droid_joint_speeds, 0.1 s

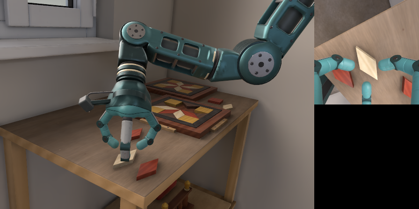R joints -60 18 84 41 -101 96, 217 381 22, 0 0 -100, 89 -45 0, 47, tips 0 -32 136, 27 16 136, -27 16 136. Torso joints 732. Base. Camera -275 598 308, 83 -47 -30, -47 -88 8

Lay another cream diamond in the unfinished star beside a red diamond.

[0.00, 0.00, -0.19, -0.02, 0.15, -0.12, 0.68, 0.000, 0.000, 0.000, 0.000, 0.000, 0.000, 0.000, 0.000, 0.000, 0.000, 0.000, 0.000, 0.00]
